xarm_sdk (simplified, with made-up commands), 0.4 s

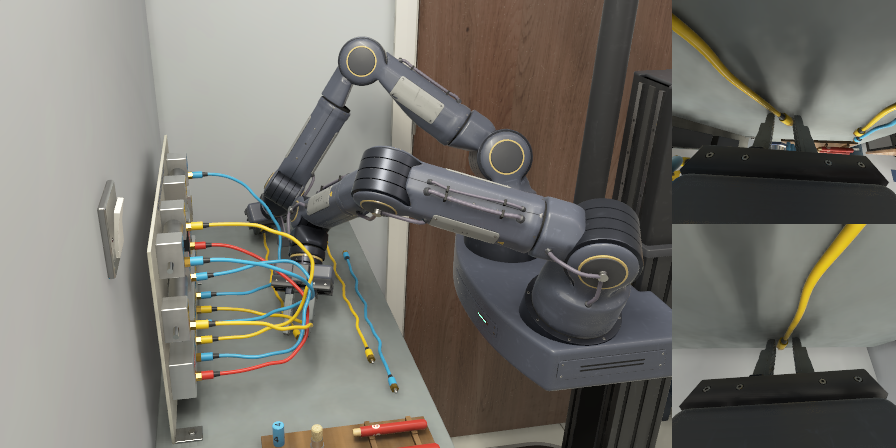R 533 -459 16, 18 -69 -71, 97 26 0, 23. L 506 -14 16, 23 67 -70, -95 33 0, 26. Base. Camera 617 1055 727, -15 -89 -42, -99 17 0
right.set_servo_cartesian([533.4, -459.2, 15.6, -179.9, 45.1, 104.9])
right.set_gripper_position(181)
left.set_servo_cartesian([506.1, -13.6, 15.5, -179.7, 45.2, -108.8])
left.set_gripper_position(203)
base.move(0.0, 0.0, 0.0)

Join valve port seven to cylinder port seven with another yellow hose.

right.set_servo_cartesian([533.3, -458.8, 15.0, -179.8, 45.1, 104.4])
right.set_gripper_position(3)
left.set_servo_cartesian([505.7, -14.3, 14.2, -179.7, 44.7, -108.8])
left.set_gripper_position(141)
base.move(0.1, 0.0, 0.0)
